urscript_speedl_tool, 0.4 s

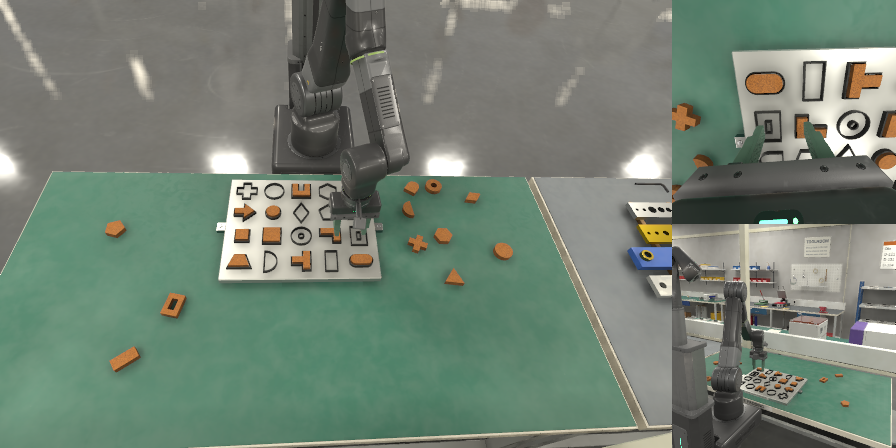R 91 788 562, 0 100 0, -99 0 -12, 55. Base. Camera 853, 6 80 59, 100 -7 0

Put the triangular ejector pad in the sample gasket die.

speedl(in_tool([0.109, -0.205, -0.003, 0.00, 0.00, -0.26]), a=5)
rq_move(127)
set_base([0.000, 0.000, 0.000])
